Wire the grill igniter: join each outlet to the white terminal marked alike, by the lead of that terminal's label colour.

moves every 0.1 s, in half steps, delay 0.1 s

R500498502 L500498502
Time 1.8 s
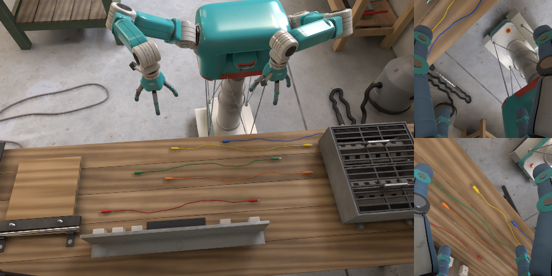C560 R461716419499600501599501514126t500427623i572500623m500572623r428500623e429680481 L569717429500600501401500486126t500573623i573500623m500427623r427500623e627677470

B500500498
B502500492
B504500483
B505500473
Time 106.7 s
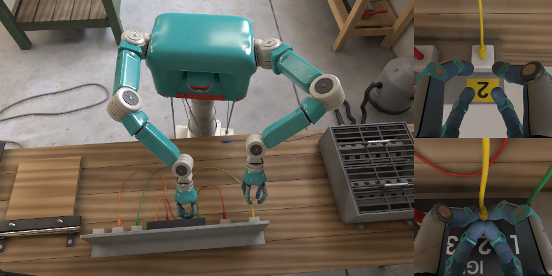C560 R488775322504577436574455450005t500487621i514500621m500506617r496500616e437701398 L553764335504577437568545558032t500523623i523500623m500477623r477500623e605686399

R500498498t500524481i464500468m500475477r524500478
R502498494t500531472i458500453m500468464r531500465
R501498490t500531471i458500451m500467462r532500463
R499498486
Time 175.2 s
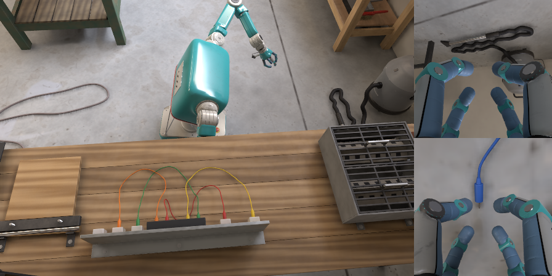C560 R538985417500600500558500419036t500475623i525500623m500525623r475500623e505869399 L621864597562576482468546583032t500523623i523500623m500477623r477500623e555802667

R499504502t500501500i499500500m500499500r501500500 B500500500
R497514505t500504499i494500498m500494498r506500498
R497528511t500501500i499500500m500499500r501500500
R494536510t500505499i493500498m500493498r507500498
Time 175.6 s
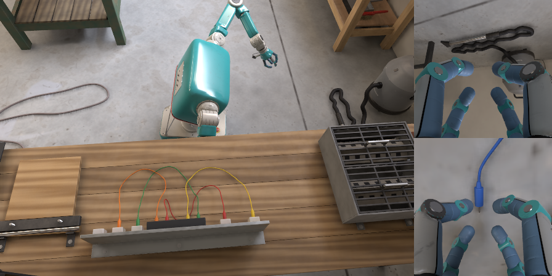C560 R537988417500600500558500419032t500477623i522500622m500522622r478500622e505871400 L622864597562577482468546583032t500523623i523500623m500477623r477500623e555803667

R495538512t500499501i502500501m500502501r498500501 L498496501
R498534509
R499526504i503500501m500503501
R499520502t500499500 L500498500
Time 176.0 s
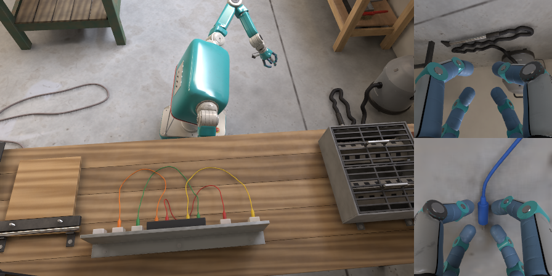C560 R537996419500600500558500419032t500477623i522500623m500522623r478500623e507876406 L621864597562577482468546583032t500523623i523500623m500477623r477500623e555802667

R500512500
R498506501t500505499i496500500m500496500r504500500
R500504500t500505500r505500500
R498506501500502500500i495500500m500495500
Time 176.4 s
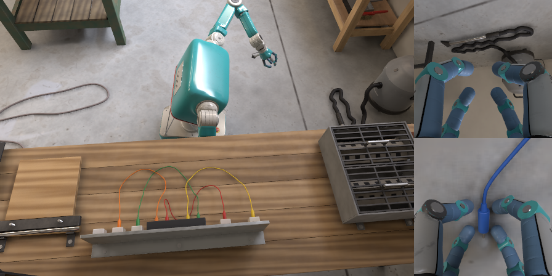C560 R537998420500600500558500419031t500478623i522500623m500522623r477500623e508879408 L621864597562576482468546583032t500523623i523500623m500477623r477500623e554802667

Rt500505500i495500500m500495500r505500500
R498508501500500500500t500505500i495500500m500495500r506500500
Ri494500500m500494500
Rm500494500r507500500
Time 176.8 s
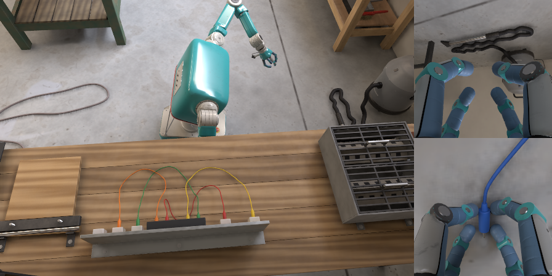C560 R537998419500600500558500418023t500484623i520500624m500521624r478500624e508879408 L621864598562576482468546583032t500523623i523500623m500477623r477500623e554802667

Rm500493499r507500499
Rt500503498i494500497m500493497r507500497
R499506502t500508496i487500493m500486493r513500493
R497502503t500512494i482500490m500481490r517500491
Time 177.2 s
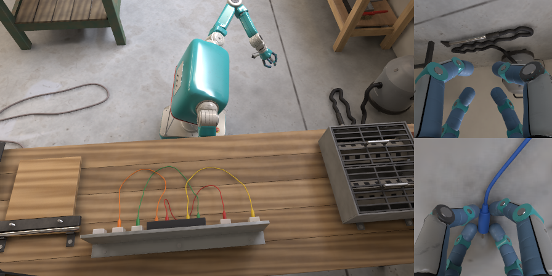C560 R537998419500600500558499418019t500486623i518500623m500519623r483500623e508879408 L621864597562577482468546583032t500523623i523500623m500477623r477500623e554802667

R494496502t500511494i483500491m500484492r515500492
R498490501
R502482499t500506497i489500495m500491496r507500497
R500476500
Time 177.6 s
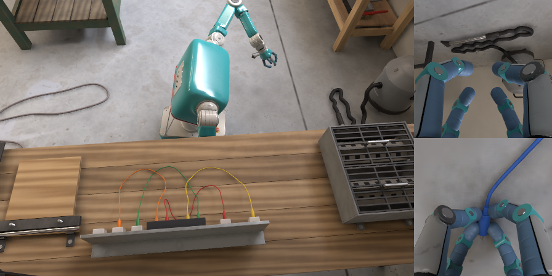C560 R537998420500600500558500419014t500489622i516500622m500516622r486500621e508878408 L621864597562577482468546583032t500523623i523500623m500477623r477500623e554802667

R499468502
R502462506
R503456510
R503456510
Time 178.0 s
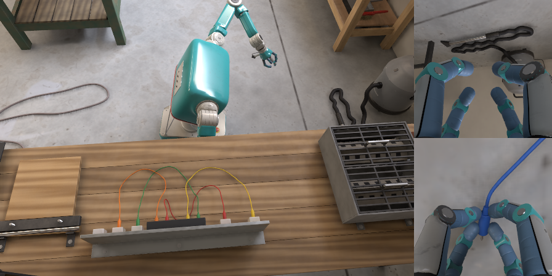C560 R537991420500600500558500418014t500488622i516500622m500516622r486500621e505875404 L621864597562576482468546583032t500523623i523500623m500477623r477500623e554802667

R502464508
R502476506
R501486502
hold
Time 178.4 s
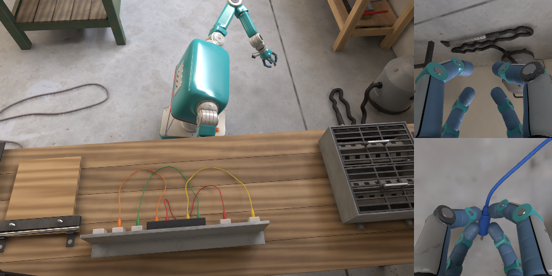C560 R537984422500600500558500418014t500488622i516500622m500516622r486500621e503870400 L621864597562576482468546583032t500523623i523500623m500477623r477500623e554802667

hold
hold
B500500497
B498500490
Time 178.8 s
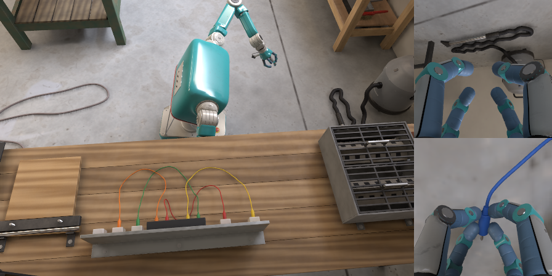C560 R537984422500600500558500418014t500488622i516500622m500516622r486500621e503870400 L621864597562577482468546583032t500523623i523500623m500477623r477500623e554802667

B495500477
R496498501t500507496i489499495m501491496r508499496 L499496498 B493500464
Ri489499495m501491496r508499496 B491499454
Ri489499495m501491496r508499496 L501498497 B489498445
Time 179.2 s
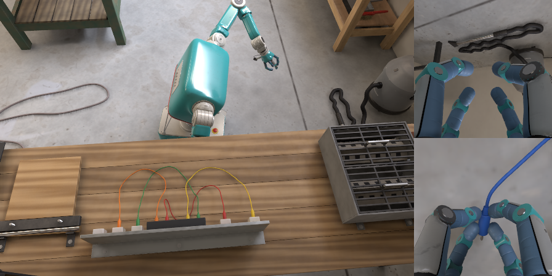C560 R527984420500600500552500414014t500488622i516500622m500516622r486500621e494870400 L624864588560576477474546585032t500523623i523500623m500477623r477500623e560802664

R499498498i489499495m501491496r507499496 B488496438
Ri489499495m501491496r507499496 L499498498 B487495429
Ri489499495m501491496r507499496 B486493420
R498498501i489499495m501491496r507499497 L501498497 B485491413
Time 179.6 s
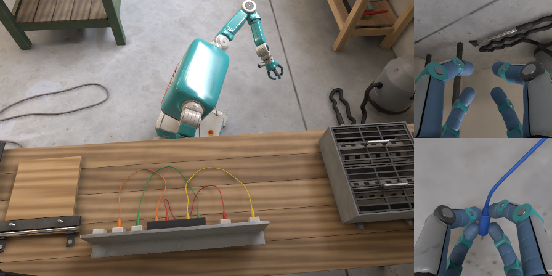C560 R503984417500600500537500407014t500489622i516500622m500516622r486500621e468870403 L626864567556576468488546588032t500523623i523500623m500477623r477500623e576803653

Ri489499495m501491496r507499497 B484490406
Ri489499495m501491496r507499497 B485488400
R497498500i489498495m501491496r508499497 B487486399
Ri489498495m502491496r508498497 B488484401
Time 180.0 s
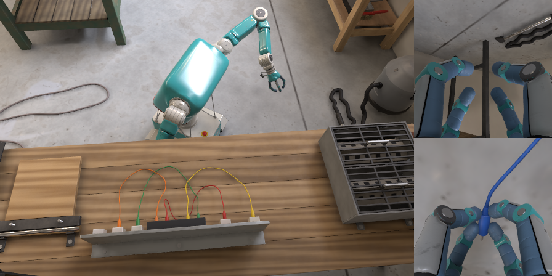C560 R473984419500600500517500402014t500489622i516500622m500516622r486500621e438870412 L625864541548576457506546589032t500523623i523500623m500477623r477500623e593803636

Ri489498495m502491496r507498497 B489481409
Ri489498495m502491496r507498496 B491479417
R501498499i489498495m502491496r507498496 B493477427
Ri489498495m502491496r507498496 B495475441
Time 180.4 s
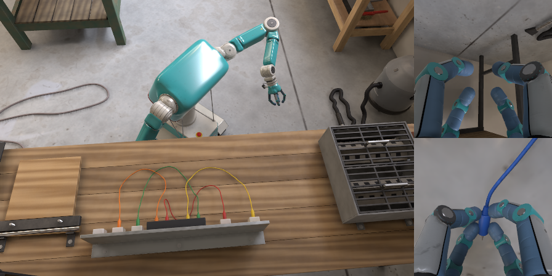C560 R447984426500600500497500400014t500489622i516500622m500516622r486500621e410870426 L620864515539576448524546586032t500523623i523500623m500477623r477500623e608803614

Ri489498495m502491496r507498497 L499498502 B496473458
Ri489498495m502491496r507498497 B498472475
R503496499i489498495m502491496r507498497 L499496504 B496471487
Rt500507496i489498495m502491496r507498497 B486470498
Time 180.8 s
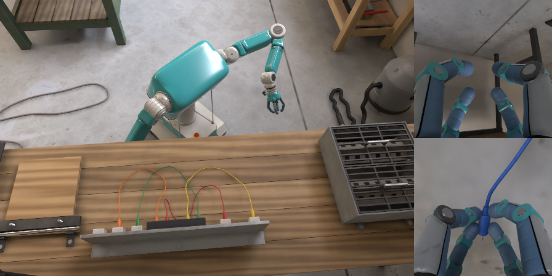C560 R436984430500600500488500401014t500489622i516500622m500516622r486500621e397870436 L617864502533576445532546583032t500523623i523500623m500477623r477500623e616803599

R507494497t500508496i488498495m502490496r508498496 L500496507 B470471491
Ri488498495m502490496r508498496 B457474478
Ri489498495m502491496r507498497 L499496502 B450475477
Ri488498495m502491496r507498497 B447476477
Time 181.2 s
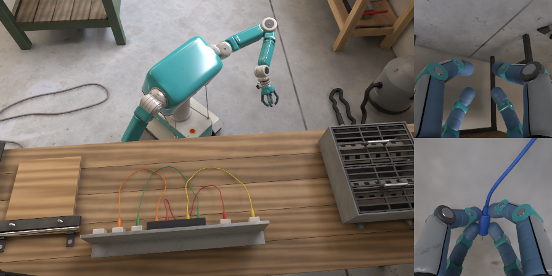C560 R430984438500600500492500400014t500489622i516500622m500516623r486500621e392870441 L608864518535576446529546584032t500523623i523500623m500477623r477500623e604803612

Ri488498495m502491496r507498497 B450477477
Ri488498495m502491496r507498497 B459477477
Ri488498494m502491496r507498496 B472477477
Ri488498494m502491496r507498496 L500498500 B486478476
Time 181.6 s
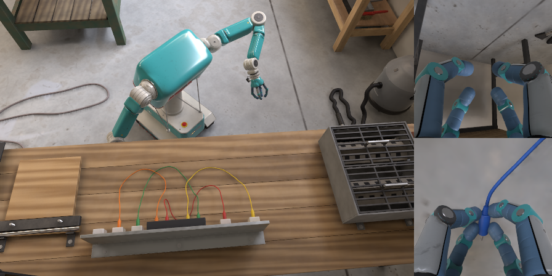C560 R417984451500600500492500400014t500489622i516500623m500516623r486500621e378870455 L594864530536576446529546584032t500523623i523500623m500477623r477500623e590803626

Ri488498494m502491496r507498497
Ri488498494m502491496r507498497
Ri488498494m502491496r507498497
Ri488498494m502491496r507498497
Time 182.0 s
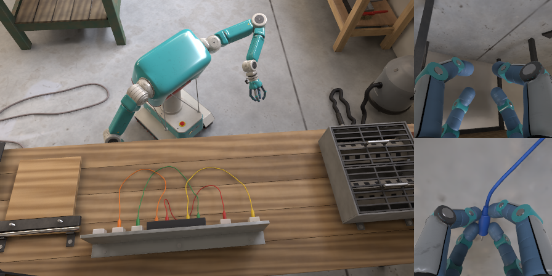C560 R411984454500600500488500401014t500489622i516500623m500516623r486500621e371870460 L592864526533577445532546583032t500523623i523500623m500477623r477500623e590803622

Ri488498494m502491496r507498497
Ri488498494m502491496r507498497
Ri488498494m502492496r507498497
Ri488498494m502492496r507498497
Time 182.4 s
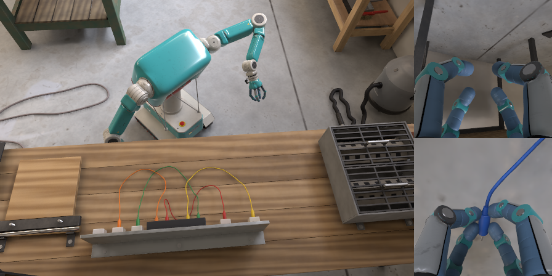C560 R411984454500600500487500401014t500489622i516500623m500516623r486500621e371870460 L592864526533577445532546583032t500523623i523500623m500477623r477500623e590803622

Ri488498494m502492496r507498497
Ri488498494m502491496r507498497 B500500500
R501494498i488498494m502492496r507498497 L500492500
R501486498i488498494m503492496r506498497e501490498 L500484500e499494502
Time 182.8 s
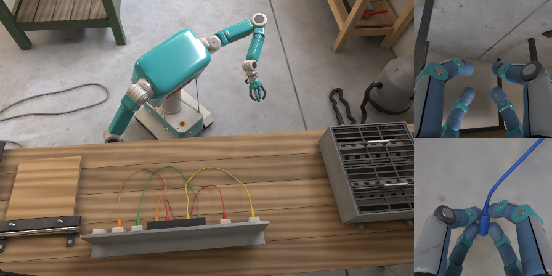C560 R411984454500600500487500401014t500489622i516500623m500516622r486500621e371870460 L592864525533577445532546583032t500523623i523500623m500477623r477500623e590803622

R503480499t501508495i488498494m503492496r506498497e503482499 L499476502e498488503
R501474498498500499500i488498494m503492496r506498497e502476501 L499472502498500499500e498484503
R503468499i488498494m503492497r506498497e502472501 L500468500e496480502
R501462498i488498494m503492496r506498497e501464503 L499460502e495474504
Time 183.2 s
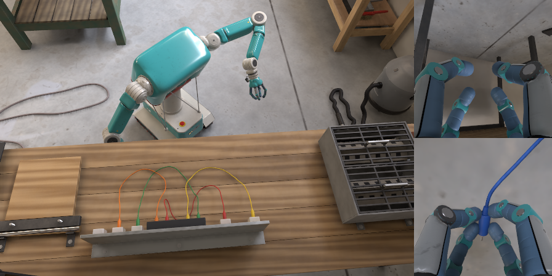C560 R412980453500600499487499401014t500489622i516500623m500516622r486500621e371866460 L592859525533576444532546583032t500523623i523500623m500477623r477500623e590800623

R501456498i488498494m503492497r506498497e501460503 L499454502e495468504
R500452500i488498494m503491496r506498497e497456501 L499450502e495464504
R500446500i488498494m503492497r506498498e494454498 L500446500e495464504
R500452500t500506497m500488494r509500496e496456500 L500450500e495466504
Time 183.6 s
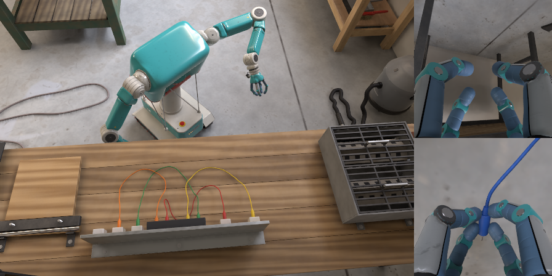C560 R412970453500600499487499401014t500489621i516500623m500516622r486500621e371858460 L592849526533576444532546583032t500523623i523500623m500477623r477500623e588793624

R499458502e501462503 L499458502e496468502
R500458500e501460503 L499460502e496468502
R500456500e501458503 L499456502e494466501
R500456500e501460503 L497456501e494464501
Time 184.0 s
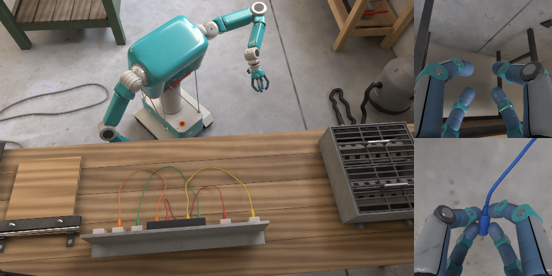C560 R412960453500600499487499401014t500488622i516500623m500516622r486500621e370849461 L592839526533576444532546583032t500523623i523500623m500477623r477500623e587786625

R500460500e502462504 L500458500e494466501
R500458500e501460503 L500458500e494466501
R500456500e499458502 L499456502e494466501
R499458502e499460502 L499458502e496466502
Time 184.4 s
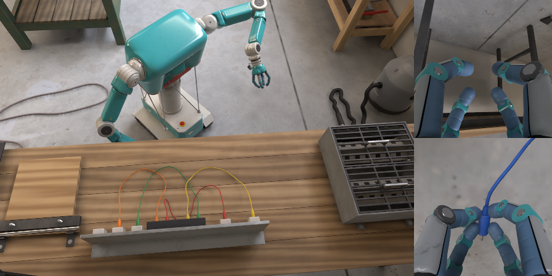C560 R412951453500600499487499401014t500488622i516500623m500516622r486500621e370840461 L592830525533576444533546582032t500523623i523500623m500477623r477500623e586778625

R499460502e501462503 L500458500e494466501
R500460500e500462504 L500460500e496466500
R500460500e501462503 L499460502e496466502
R499462502e502464504 L499462502e496468502
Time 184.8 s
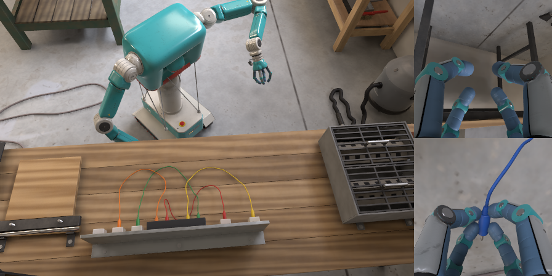C560 R412943453500600499487499401014t500488622i516500623m500516622r486500621e370831462 L592822525533576444533546582032t500523623i523500623m500477623r477500623e585770625

R502458501e501460503 L499458502e494466501
R501456503e501460503 L497456501e496466500
R499458502e501460503 L499458502e496464500
R499460502e501460503 L500460500e496464500
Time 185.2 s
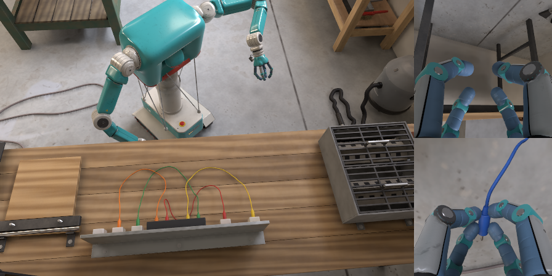C560 R412934453500600499487499401014t500488622i516500623m500516622r486500621e370822462 L592813525533576444533546582032t500523623i523500623m500477623r477500623e584763626

R499460502e501460503 L500460500e496466500
R498458499e501460503 L499458502e496466500
R498458499e501460503 L499458502e497464501
R499460502e501460503 L500460500e496464500
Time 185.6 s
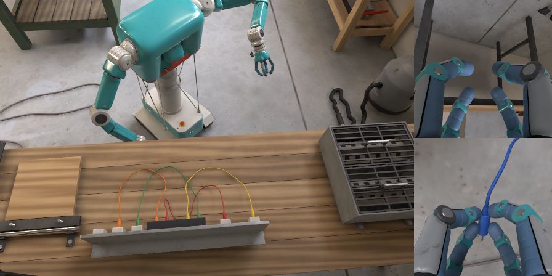C560 R412926453500600499487499401014t500488622i516500623m500516622r486500621e371814463 L592804526533576444533546582032t500523623i523500623m500477623r477500623e583755626

R499460502e502462504 L500460500e496464500
R499456502e501458503 L499456502e497464501
R499454502e500458500 L499454502e497462501
R500458500e502460501 L499458502e497462501
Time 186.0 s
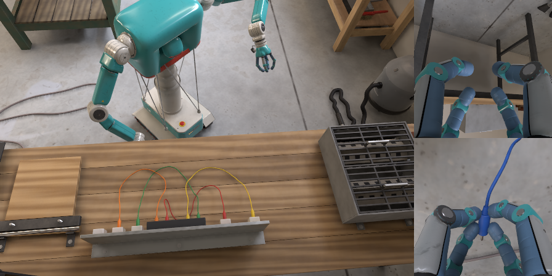C560 R412917453500600499487499401014t500488622i516500623m500516622r486500621e371805463 L592796525533576444533546582032t500523623i523500623m500477623r477500623e582747626

R500458500e502460501 L500458500e498464499
R499460502e503462502 L500460500e498464499
R499456502e502460501 L497458501e498462499
R499456502e502460501 L499458502e498462499
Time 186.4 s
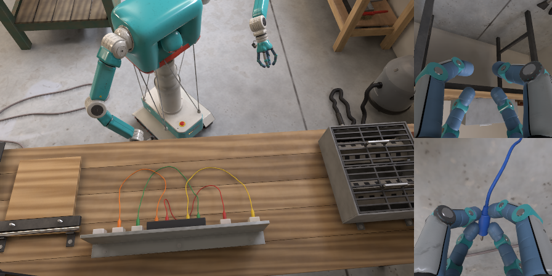C560 R411908453500600499487499401014t500488622i516500623m500516622r486500621e371796464 L592787525533576444533546582032t500523623i523500623m500477623r477500623e582738626

R499460502e503460502 L500458500e498464499
R499460502e503462502 L500458500e498464499
R500456500e500458500 L499456502e497462501
R499456502e500460500 L499458502e498464499
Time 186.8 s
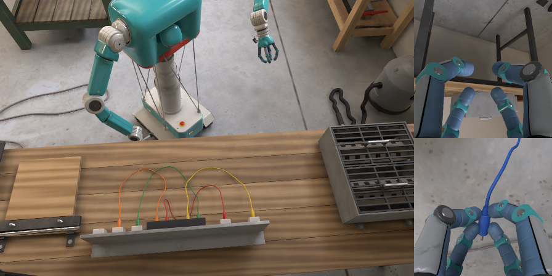C560 R411899453500600499487499401014t500488622i516500623m500516622r486500621e371787464 L592779525533576444533546582032t500523623i523500623m500477623r477500623e581730626

R499458502e502462501 L499460502502500501500e498466499
R499460502e503460502 L500460500e498464499
R499460502e506460502 L500460500e498462499
R500464500e508462503 L499464502e497464501
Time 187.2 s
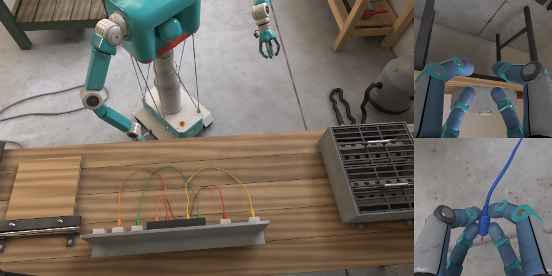C560 R411891454500600499487499401014t500488622i516500623m500516622r486500621e371778464 L592770525533576445532546583032t500523623i523500623m500477623r477500623e581722626

R500468500e510468504 L499470502e497470501
R500474500e506474502 L499476502e498478499
R500482500e504482498 L500480500e500486500
R499488502502500501500e501490498 L500488500
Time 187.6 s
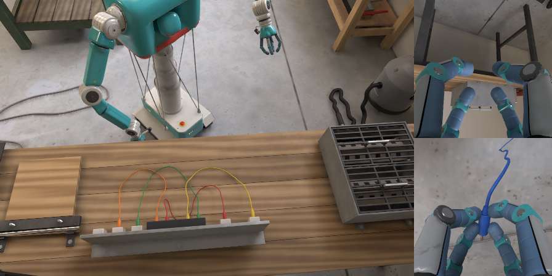C560 R411885454500600499487499401014t500488622i516500623m500516622r486500621e373771465 L592765526533577445532546583032t500523623i523500623m500477623r477500623e580715626

Re499496497
hold
hold
L499494502
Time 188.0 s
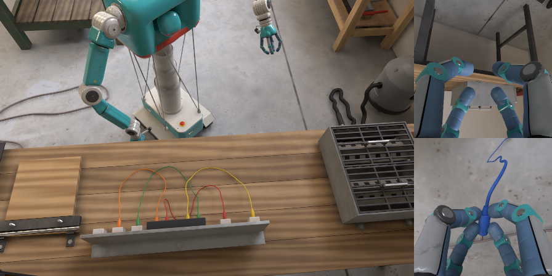C560 R411884454500600500487500401014t500488622i516500623m500516622r486500621e373770464 L592764525533577445532546583032t500523623i523500623m500477623r477500623e580715626

hold
hold
hold
hold
